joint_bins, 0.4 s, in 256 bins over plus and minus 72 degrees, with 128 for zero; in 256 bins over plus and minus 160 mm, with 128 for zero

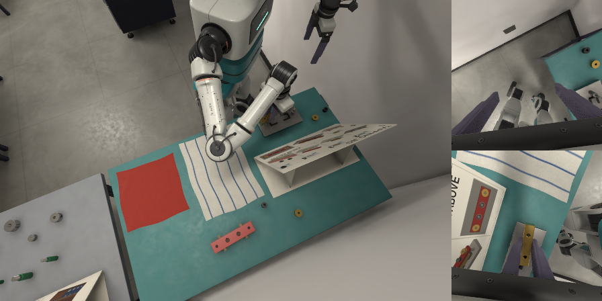R joints 55 52 -48 137 -95 114 15, 309 -215 967, -1 -1 -100, -88 48 0, 20. L joints 104 45 -91 126 -77 91 -66, 340 150 1018, 0 0 -100, 54 -84 0, 128. Torso joints 387. Base. Camera 370 -685 1758, -18 30 -94, 89 46 -2

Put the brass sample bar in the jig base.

151 109 101 110 126 119 152 0 128 128 128 128 128 128 128 255 128 128 128 128
